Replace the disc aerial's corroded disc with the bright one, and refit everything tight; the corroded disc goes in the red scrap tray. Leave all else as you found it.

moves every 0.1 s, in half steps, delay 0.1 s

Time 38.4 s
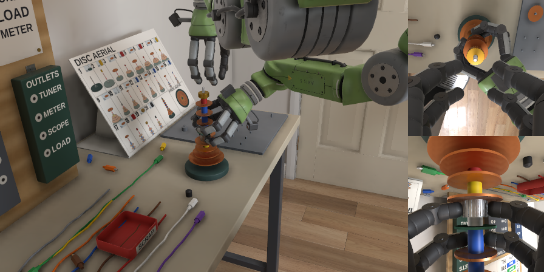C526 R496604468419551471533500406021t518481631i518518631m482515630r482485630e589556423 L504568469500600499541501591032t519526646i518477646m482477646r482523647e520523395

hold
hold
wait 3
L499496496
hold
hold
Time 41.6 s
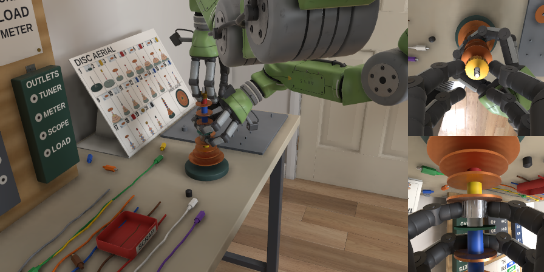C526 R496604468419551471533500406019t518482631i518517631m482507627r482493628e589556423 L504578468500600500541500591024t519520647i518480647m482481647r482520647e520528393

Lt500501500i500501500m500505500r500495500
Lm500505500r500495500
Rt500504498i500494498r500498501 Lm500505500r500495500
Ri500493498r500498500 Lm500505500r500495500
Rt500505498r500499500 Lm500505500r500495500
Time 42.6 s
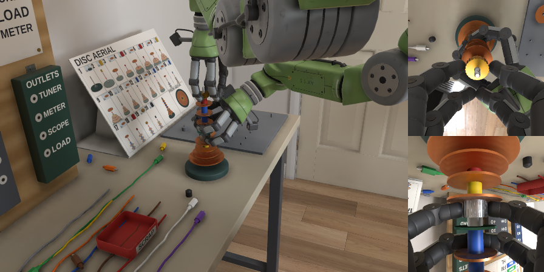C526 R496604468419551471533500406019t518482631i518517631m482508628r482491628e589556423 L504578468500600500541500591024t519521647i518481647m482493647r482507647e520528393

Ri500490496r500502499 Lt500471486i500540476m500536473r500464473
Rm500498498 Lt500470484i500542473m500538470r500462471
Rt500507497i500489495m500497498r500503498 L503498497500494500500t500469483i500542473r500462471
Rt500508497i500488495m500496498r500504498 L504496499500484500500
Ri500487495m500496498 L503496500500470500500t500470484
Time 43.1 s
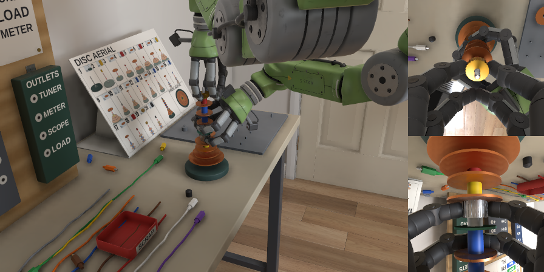C526 R496604468419552471533500406019t518482631i518517631m482507627r482492627e589556423 L504578468500600500536500593018t519518646i518484646m482496645r482505645e520528393

Rt500508496m500497498 L504496501500456500500
Ri500488495m500498499r500502499 L504496504500444500500
Rt500507496i500489495m500499499r500501499 L503496506500436500500
Rt501506497i500489496r500501500 L502496507501432501500
Ri500490496m500500499r499500500 L502496507501432501500
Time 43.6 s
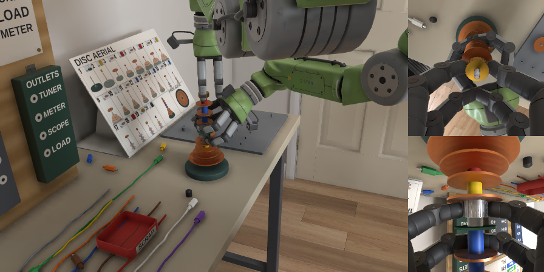C526 R496604468419552471533500406019t518482631i518517631m482507627r482492627e589556423 L504578470500600499493501600018t519518646i518484646m482496645r482505645e520525394

L500496506500440500500
L499496504500456500500
L499496501500472500500
Lt499473486i500539477m500535475r500465475
Lt499479491i500531484m500528483r500472483
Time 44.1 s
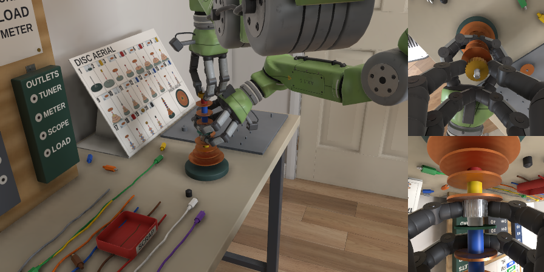C526 R496604468419551471534500406019t519482631i518517631m482508627r482492628e589556423 L504578472500600499454501589018t519518646i518483646m482496645r482505645e520522396

Lt500485495i500523491m500520490r500481490
Lt500483493i500526488m500522487r500478487
Ri500489495m500498499r500501499 L500498500500482500500t500484494i500524490m500521489r500480489
L497498503500452500500t500490497i500516494m500513494r500488494
L494498506501422501500t500492497i500514495m500511495r500490495
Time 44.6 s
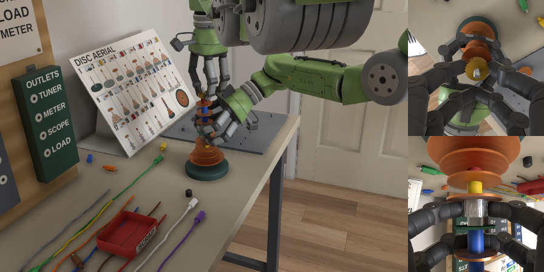C526 R496604468419551471534500406019t519482631i518517631m482507627r482492628e589556423 L504578472500600499441501581020t518519646i518483647m482495646r482505645e519521397

L489498509501398501500t500493498i500512496m500510496r500491496e492484511
L483498506500384500500t500492497m500510495
L482498502500380500500t500491497i500514495m500511495r500489495
L482498499500380500500t500490497i500516494m500513494r500487494
L480498495500380500500t500489496i500517493m500514493r500486493
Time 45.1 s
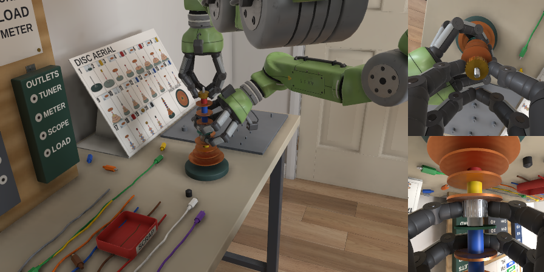C526 R496604468419551471534500406019t519482631i518517631m482507627r482492628e589557423 L501578474500600500400500503021t518519647i518482647m482495646r482506646e518517398

L481498490500378500500i500518493m500515493r500485493
L483498486500378500500t501488495i500520492m500516491r500484492
L486498483500380500500m500516492
L490498479500380500500i500519492e496502487
L494498477500380500500t500489496m500515492e498514484
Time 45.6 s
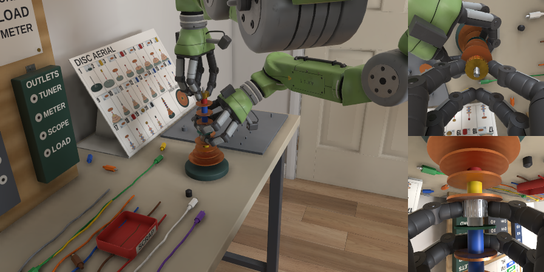C526 R496604468419551471534500406019t519482631i518517631m482507627r482492628e589557423 L496577472500600500461500408020t519518646i518482647m482495646r482506646e516513396

L497498477500378500500e500510486
L501498476500378500500e503510486
Re497496506 L505498477500380500500e503504486
Re497502503 L510498479500380500500e504504487
L512498481499380499500e506504491
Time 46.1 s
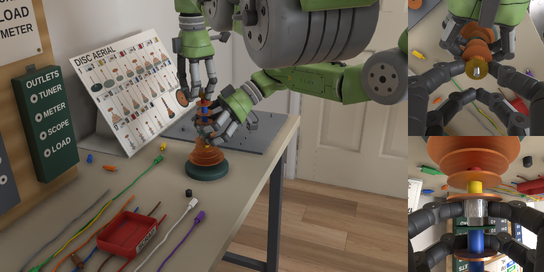C526 R496604468419551471533500406019t519482631i518517631m482507627r482492628e589556423 L496577468500600500556500417020t518518646i518482647m482495646r482506646e517515392

Re497500503 L515498484499380499500e506504494
L518498490500378500500e507504496
L520498494500378500500e507502498
Rm500499500e496500504 L520498497500380500500e506496503
L517498500500388500500e506492506
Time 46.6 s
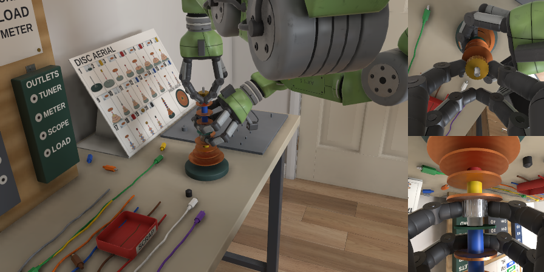C526 R496604468419551471534500406019t519482631i518517631m482507627r482492628e589556423 L501577466500600500597500522020t518519646i518483647m482495646r482506646e519516390

L514498503500404500500e504498507
L509498503501434499500e502502507
L506498500501468499500
Ri500490496m500501500
hold
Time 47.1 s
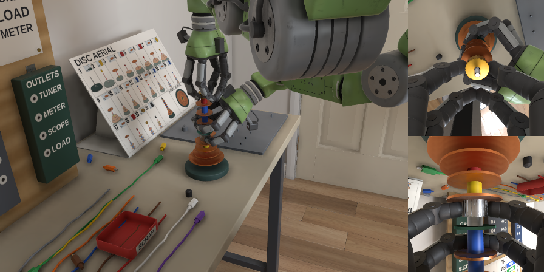C526 R496604468419551471533500406019t519482631i518517631m482507628r482492628e589557423 L503577467500600500575500567020t518519646i518483646m482495646r482506646e520516390

hold
Rt500503499i500495498r500499500
Rt500500499i500499500m500499500r500500501
Rt500499500i500501500m500501500r500499500
Rt500498500i500501500r500498500
Rt500498500i500502500m500502500r500497500
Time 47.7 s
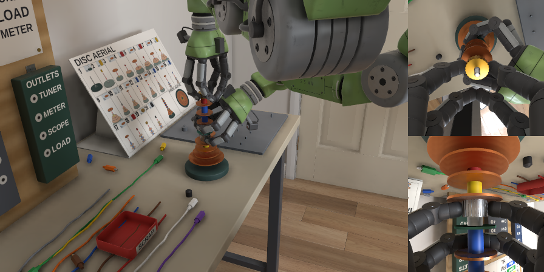C526 R496604468419551471533500406022t519481631i518518631m482508628r482492628e589557423 L503577467500600500575500566020t518519646i518483646m482495646r482506646e520516390

Rm500502500r500498500
Rm500502500
Rr500499500
hold
hold
L496498493500532500500t500494498i500509497m500508497r500492497
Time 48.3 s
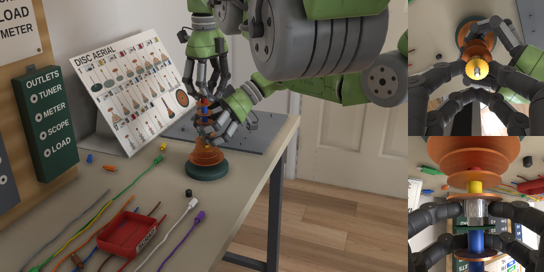C526 R496604468419551471533500406024t519479630i518520631m482510628r482489628e589557423 L503577467500600500575500566020t518519646i518483646m482495646r482506646e520516390

Rt500499501 L491498492500568500500t500501500i500501500m500501500r500499500
L487498490500596500500i500499500m500499500r500501500
L483498492500612500500t500502500i500499500m500499500r500501500
Ri500499500e499498504 L482498496500620500500i500499499m500498499r500502499e490520504
Ri500498500r500501499 L482498502501622501500t500503500i500498500m500498500r500502500
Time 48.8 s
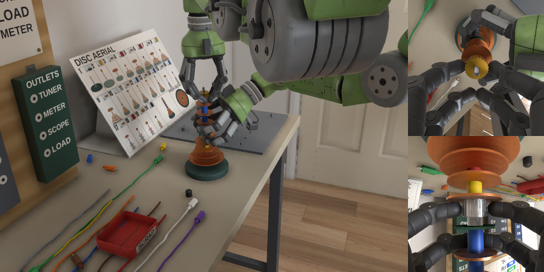C526 R496604468419551471533500406025t519479631i518520631m482510628r482489628e589557423 L500577465500600500600500498024t518521647i518480647m482493647r482508646e518520390

L483500503501622501500t500506500i500493500m500489500r500512500
Rt500499500 L485498507500622500500t500504500i500494500m500485501r500514501
L487498510500622500500t500501500i500497500
L492498514500622500500t500498500i500501500m500492500r500507500
Ri500499500 L496500516500622500500
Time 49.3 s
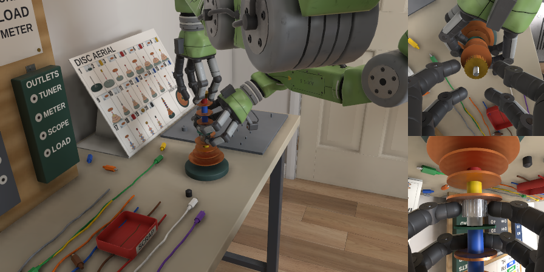C526 R496604468419552472533500406024t519478631i518519631m482510628r482489628e589557423 L496577467500600500553500415035t518526647i518474647m482480647r482520647e516521393

Re497496503 L499496516501622501500e495504520
Ri500498499 L503498514503622500500m500499500e497506517
Re497492506 L509498514501622499500t500497500i500503500m500503500r500497500e500502517
Rt500501500 L510498513500622500500t500495500i500506500m500505500r500495500
L513496510501622501500t500495500
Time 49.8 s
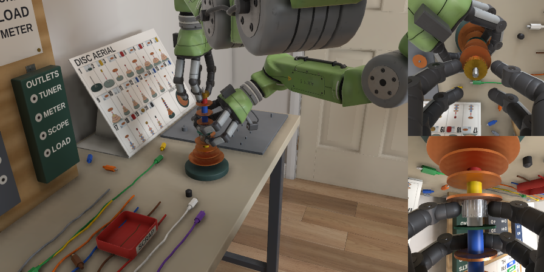C526 R496604468419552471533500406024t519478631i518518631m482510628r482489628e589557423 L496578472500600500448500415031t518523647i518477647m482477647r482523646e516522397

L517500505501622501500t500495500i500506500m500505500r500495500
L520498502500622500500t500495500i500501499m500505500r500495500
Ri500498499 L518498498500622500500t500499500i500500499m500505500r500495500
Rr500501500 L518498493500622500500t500500499m500505500r500495500
L518498490501622499500m500505500r500495500
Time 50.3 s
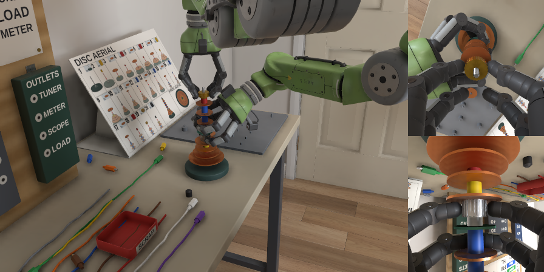C526 R496604468419551472533500406023t519479630i518518631m482511628r482489628e589556423 L501577474500600500402500520023t519519647i518479647m482486647r482515646e518524399

L518498487501622499500m500505500r500495500
Ri500497500 L514500483501622501500m500505500r500495500
L511500480501622501500m500505500r500495500
L505500477500622500500m500505500r500495500
L502498477500620500500t500498499i500502499m500502499r500498499
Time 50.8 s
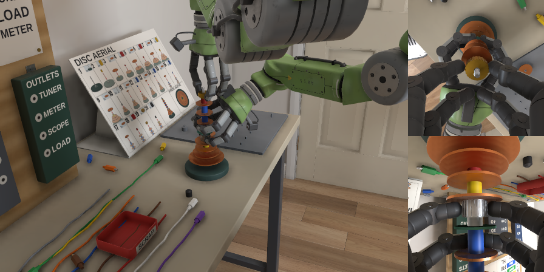C526 R496604468419551471533500406023t519479630i518518631m482511628r482490628e589556423 L504577471500600500463500593024t519520647i518480646m482492647r482508647e520528396

Ri500498499 L500498480500604500500t500493498i500509497m500508496r500493496
L497498486500578500500t500489496i500515495m500513493r500487493
L498500493500518500500t500487495i500516494m500515492r500485492
Rt500501501 L501498504500454500500t500488496i500515495
L503498511499408499500r500486493e500486514
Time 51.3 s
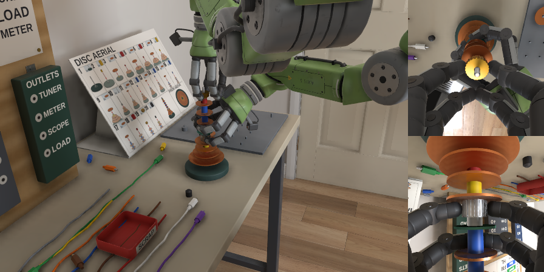C526 R496604468419551471533500406023t519479630i518518631m482511628r482490628e589556423 L504577468500600500531500595021t519519646i518482645m482495646r482506645e520531394

Ri500498498r500500499 L500498514499386499500e497482517
L495498514500380500500e495480517
Rm500499500 L490498513500378500500e495476514
Rt501500500 L489498512500378500500e492478514
Ri500497499 L486498509500378500500
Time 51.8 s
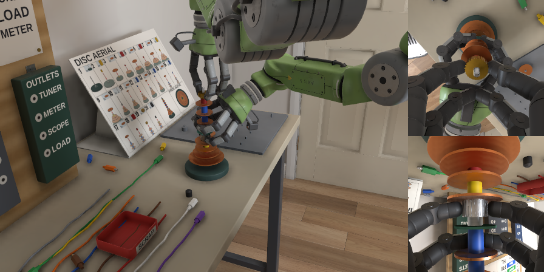C526 R496604468419551472533500406022t519480631i518518631m482511628r482490627e589556423 L504577473500600500443500582020t518518646i518482646m482495645r482506645e519527397

Rt500499500 L483498503500378500500
L482498499500378500500
Rt500499500 L482498496500378500500
Ri500497499 L481498493500376500500
Rr500500501 L481498488500376500500
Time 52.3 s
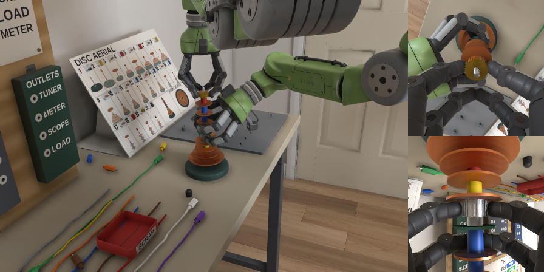C526 R496604468419551472533500406022t519480631i518518631m482510628r482490627e589556423 L499577474500600500403500475020t518518646i518482646m482495645r482506645e517522399

L484498485500378500500
Ri500497499 L488498480500378500500
L493498479500378500500i500517494e497504489
L495498479500378500500e497506489
Rt499500500 L500498477499378499500
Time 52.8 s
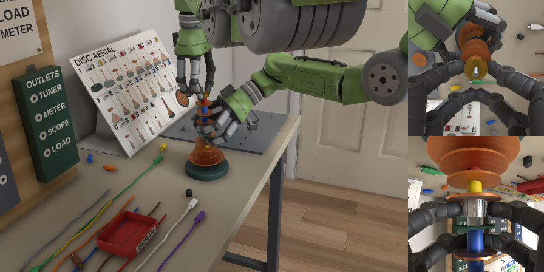C526 R496604468419551472533500406022t519479630i518518631m482510628r482489628e589556423 L496577471500600500469500405020t518518646i518481646m482495645r482506645e516522396

L504498479500378500500
L508498480500378500500
L511498480500378500500
L514498483499378499500
L517498488499378499500
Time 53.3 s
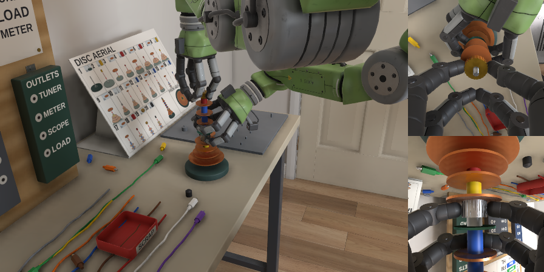C526 R496604468419551471533500406022t518479630i518518631m482510628r482489628e589556423 L497577466500600500579500438020t519518646i518481646m482495645r482506645e517521391

Rt501500500 L518498493500378500500
L518498495500378500500e508492497
Re497502503 L518498498500382500500e506488503
L514498503500394500500e506484506
L511498503500416500500
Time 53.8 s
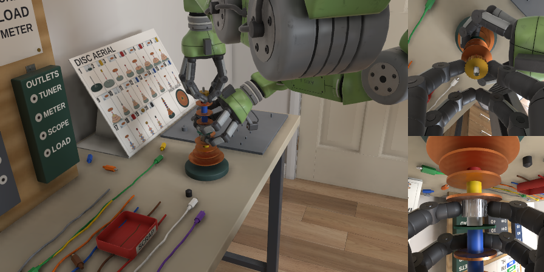C526 R496604468419551472533500406022t519479630i518518631m482510628r482489628e589556423 L502577466500600500591500541020t519518646i518482646m482495645r482506645e520517390

L506498500500450500500
hold
hold
Rt499500501
hold
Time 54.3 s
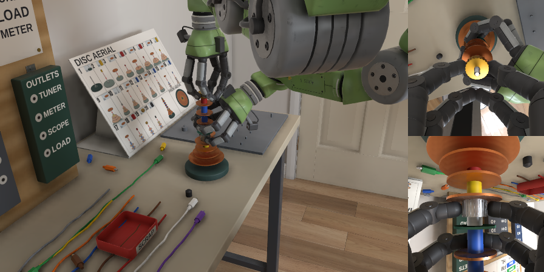C526 R496604468419551472533500406022t519479630i518518631m482510628r482489628e589556423 L503577466500600500575500566020t519519647i518482646m482495645r482506645e520516391

Lt500490496i500514495m500513494r500487494
L497498494500522500500t500495499i500506498m500506498r500494498
L494498492500554500500t500501500i500499500m500499500r500501500
L489498492500586500500
L483500492501608499500t500501500i500499500m500498500r500502500
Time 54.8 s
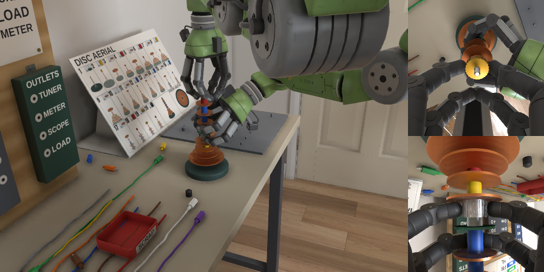C526 R496604468419551472533500406022t518479631i518518631m482510628r482489628e589556423 L503577466500600499585500552022t519520647i518481646m482494646r482506646e520517390

L482498496501620499500t500502500i500498500m500498500r500502500
Rt500500499e497500503 L482500499500622500500t500504500i500496500m500497500r500504500e490520507
L483498503501622501500t500507499i500493500m500488500r500513500
L485498507501622501500t500504500i500496500m500486501r500514501
Rt501500500 L487498510500622500500t499500500i500499500
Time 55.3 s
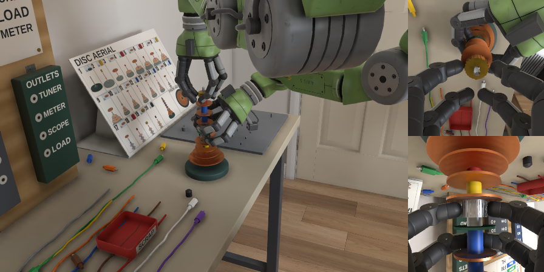C526 R496604468419551472533500406022t518479631i518518631m482510628r482489628e589556423 L498577466500600500588500452031t519524647i518477647m482489646r482512646e517521391

L490498513500622500500t500497500i500502500m500493500
L495498514500622500500
L499498516500622500500i500501500
Re499498501 L502498516501622499500m500499500r500501500e498504520
L505498515503622500500t500499500i500501500m500501500r500499500
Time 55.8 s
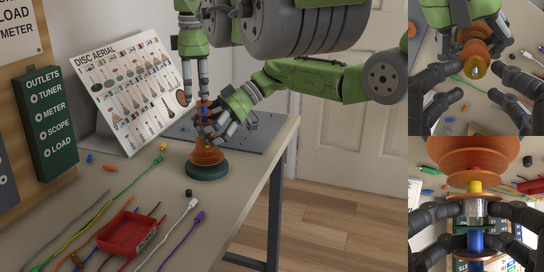C526 R496604468419551472533500406022t519479630i518518631m482510628r482489628e589556423 L496577470500600499485499401031t519524647i518477647m482477646r482523647e516522396

L510498513501622501500t500495500i500505500m500504500r500495500
L514498511501622501500
Rt499500500 L517500508500622500500t500495500i500505500m500504500r500495500
L518500504500622500500t500495500i500500499m500504500r500495500
L518498498500622500500t499500500i500499500m500504500r500495500
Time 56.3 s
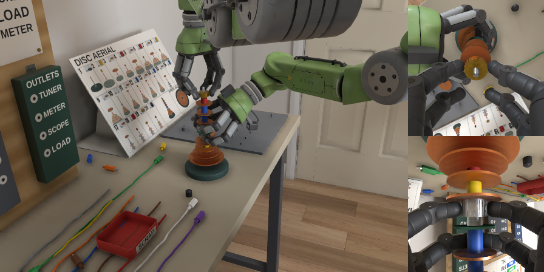C526 R496604468419551472533500406022t519479630i518518631m482510628r482489628e589556423 L498577474500600500409500459023t519520647i518480647m482480646r482518647e517522399

Ri500498500 L518498495500622500500t500501500m500504501r500495500
Rt501500500 L520498491500622500500m500504500r500495500
L518498487501622499500m500505500r500495500
Ri500498499 L514498483501622499500m500506500r500495500
L511498483500622500500m500505500r500495500
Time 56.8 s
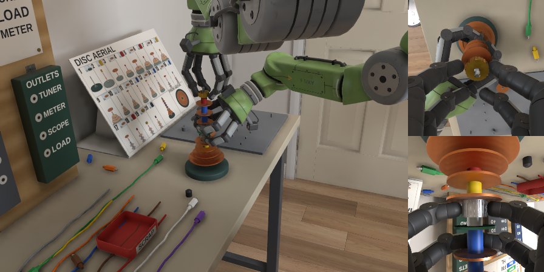C526 R496604468419551471533500406023t519479630i518518631m482510628r482489628e589556423 L503577473500600500423500564026t519521647i518479647m482486647r482511647e519525398

L507500479501622501500m500505500r500495500
L504498479500620500500m500506500r500495500
L500498480500608500500t500498500i500501500m500503500r500499500
L497498483500590500500t500493498i500508498m500506497r500493497
Rt499500501 L498500490500538500500t500488496i500515495m500513493r500486493
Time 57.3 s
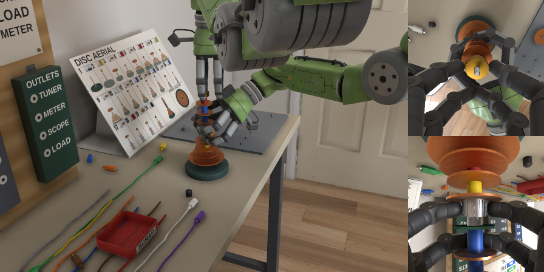C526 R496604468419551472533500406023t519479630i518518631m482510628r482489628e589556423 L505577469500600500527500596025t519520647i518479647m482492647r482506647e520531394

L500500500500472500500t500486495i500517494m500516491r500482491
L502498510500420500500e500488511
L502498513500392500500e499484516
L497498514500380500500e496480516
Rt501500500 L492498514500378500500e495476514
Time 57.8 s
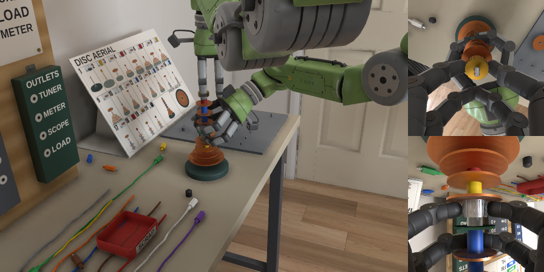C526 R496604468419551472533500406023t518479631i518518631m482510628r482489628e589556423 L505577471500600500479500598020t519518647i518482646m482494646r482505646e520529396

L489498512500378500500e492478514
L486498509500378500500
Rt500500499 L483498506500378500500
L482498502500378500500
L480498498500376500500
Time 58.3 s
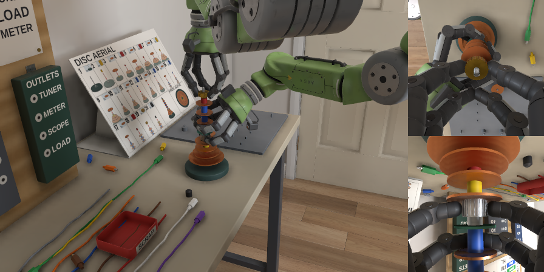C526 R496604468419551472533500406023t519479631i518518631m482510628r482489628e589556423 L501577474500600500403500525020t519518647i518482646m482494646r482505646e518523399

L481498493500378500500
Ri500497498 L483498489500378500500
L484498485500378500500
L487498482500378500500e496504487
L491498480500378500500e496510487
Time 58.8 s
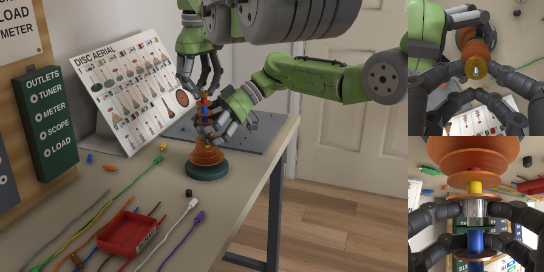C526 R496604468419551471533500406023t519479630i518518631m482510628r482489628e589556423 L497577473500600500434500424020t519517647i518482646m482494646r482505646e516522397

Re496498504 L495498479500378500500e497504486
Rt500501501 L498498479500378500500
Ri500498499 L502498477500378500500
Rt500500501 L507498479500378500500
L510498481500378500500
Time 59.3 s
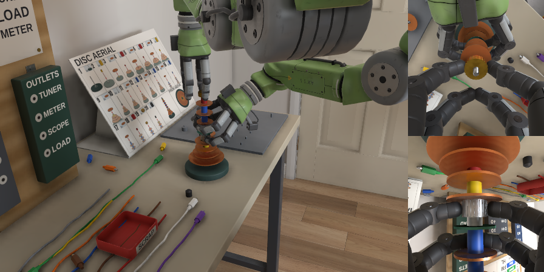C526 R496604468419551472533500406022t519480631i518518630m482510628r482489628e589556423 L496577469500600500528500404020t519517647i518482646m482494646r482505646e516522394

L514498483500376500500
L515498487499378499500i500517493e507492493
Ri500497500 L517498491499378499500
L518498495500378500500
Rt500499500 L518498498500378500500
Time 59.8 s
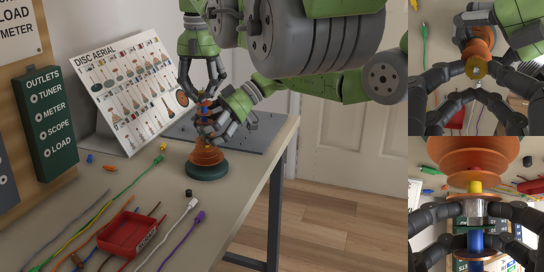C526 R496604468419551472533500406022t519480631i518518631m482510628r482489628e589556423 L499577466500600500598500482020t519518647i518482646m482494646r482505646e518520390

Ri500497499 L516498501500390500500
L511498503500408500500
L507498501500440500500e501492504
L504498499500474500500
L500498497
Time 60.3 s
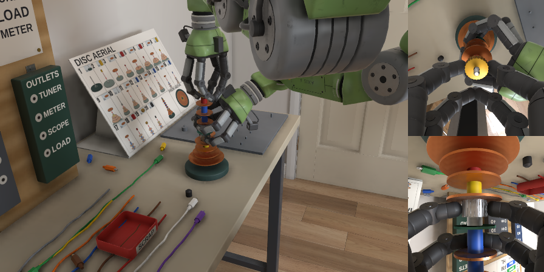C526 R496604468419551472533500406022t519479631i518518631m482510628r482489628e589556423 L503577467500600500575500566020t519518647i518482646m482494646r482505646e520516391

hold
Lt500489496i500514495m500514494r500485493
L497498494500522500500t500495498i500507498m500506497r500493497
L493498490500554500500t500501500i500499500m500499500r500501500
L487498490500586500500
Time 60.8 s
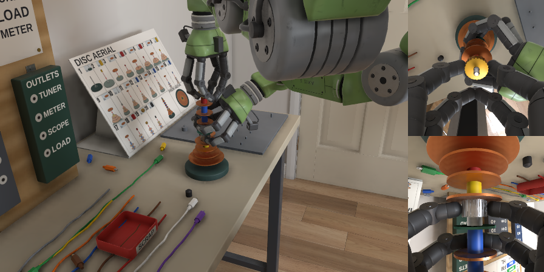C526 R496604468419551472533500406023t519479631i518518631m482510628r482489628e589556423 L503577466500600499582500557021t519519647i518482646m482493646r482505647e520516391

Ri500498498 L483498492500608500500t500501500i500498500m500499500r500502500
Rt500501500e497496503 L482498496501618499500t500502500i500498500m500498500r500502500e490524502
L482500499501622499500t500503500i500497500m500497500r500504500
L482500502501622501500t500507500i500493500m500487500r500513500
L485498507501622501500t500504500i500494500m500486500r500516500
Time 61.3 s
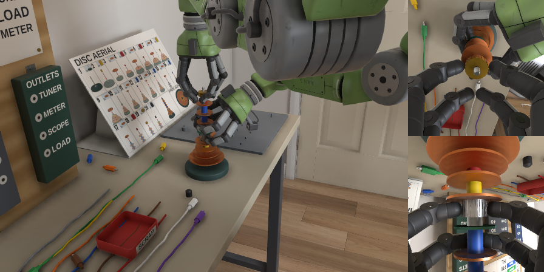C526 R496604468419551472533500406022t519479631i518518630m482510628r482489628e589556423 L498577466500600500592500462028t519522647i518478646m482490646r482509647e518521391

L487498510500622500500t500501499i500497500r500513500
L490498513500622500500t500498499i500501500
L495500514500622500500i500503500
Ri500497499 L499498516501622501500
L502498516501622501500
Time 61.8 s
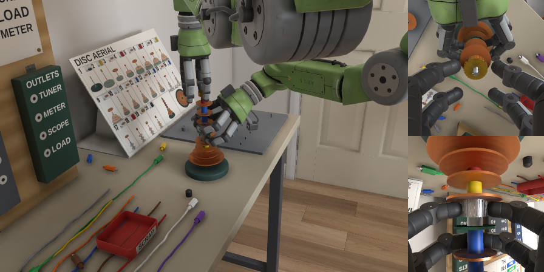C526 R496604468419551472533500406022t519480630i518518630m482510628r482489628e589556423 L496577470500600500496500400032t519524646i518476646m482477646r482523647e516521395

Re497496503 L506498514500622500500m500501500r500498500e499504518
Rt500499500 L510498513500622500500t500496500i500504500m500505500r500494500
L514498511501622499500
L517498508500622500500t500496500i500504500m500505500r500494500
Ri500497500 L518498504500622500500t500496500i500504500m500505500r500494499
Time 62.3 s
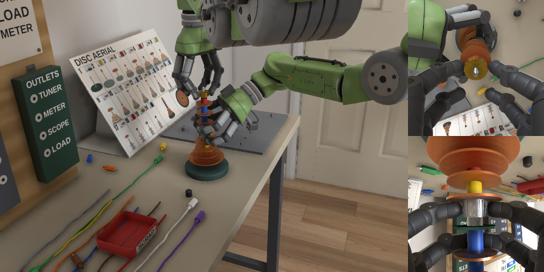C526 R496604468419551472533500406023t519479630i518518631m482510628r482489628e589556423 L498577474500600500409500459025t519520646i518480646m482481646r482518647e517522399

L518498498501622501500t500496500i500504500m500505500r500494500
L520498494501622499500t499501500i500499500m500505500r500495500
L518500490500622500500i500499500m500505500r500495500
L517500488500622500500m500505500r500495500
Ri500498499 L515500484500622500500m500505500r500495500
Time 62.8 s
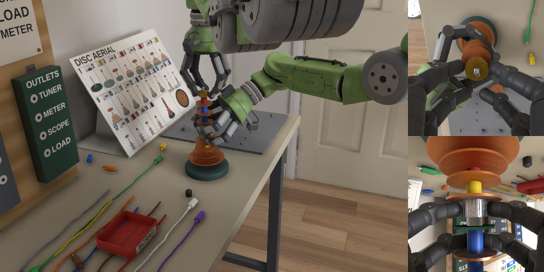C526 R496604468419551471533500406023t519479630i518517631m482510628r482489628e589556423 L503577473500600500423500564025t518521647i518480647m482488647r482510647e519526398

L511496483501622499500m500505500r500495500
Rt500501501 L507498479500622500500m500505500r500495500
L501498479500620500500m500505500
L498500479500610500500t500496499i500506498m500505497r500495497
L497498483500592500500t500491497i500513496m500511494r500488494
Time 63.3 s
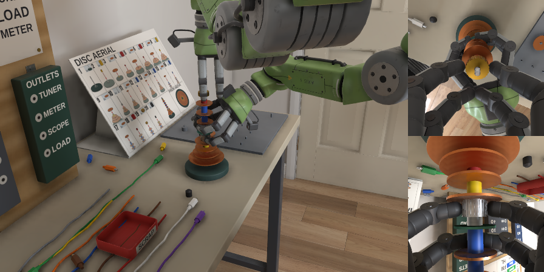C526 R496604468419551472533500406022t519480631i518518631m482510628r482489628e589556423 L505577469500600500510500599025t518521646i518480647m482493647r482506647e520530395

Rt500500499 L500498492500536500500t500487496i500518494m500516491r500483491
Ri500498498 L501498501500470500500i500517494
L502498510500420500500
L500498514500392500500
Re497496503 L497498514500380500500e496484516
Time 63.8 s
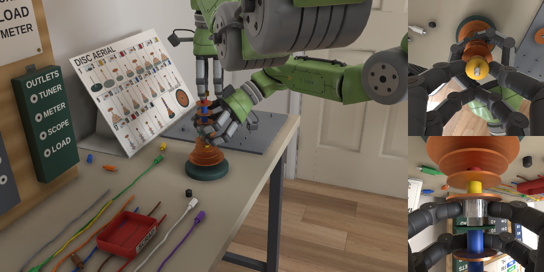C526 R496604468419551471533500406022t519479630i518518630m482510628r482489628e589556423 L505577470500600500490500600020t518519646i518483646m482494646r482505646e520529396

L493498513500378500500
Ri500497499 L489498512500378500500
L486498509500378500500
Rt500500501 L483498506500378500500
L482498502500378500500
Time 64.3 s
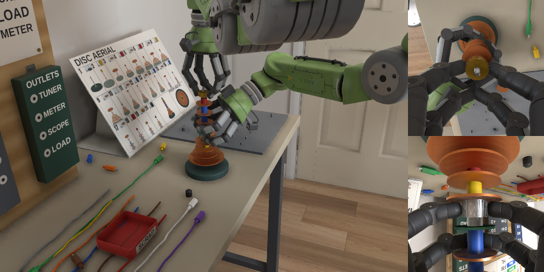C526 R496604468419551471533500406022t519479630i518518631m482510628r482489628e589555423 L502577474500600500407500536020t518519646i518483646m482494646r482505646e518524399

L480498498500378500500
Ri500497500 L481498493500378500500e490494499
L481498488500378500500e493498496
Re496500504 L483498486500378500500e493498493
Ri500497499 L486498483500378500500e494498492
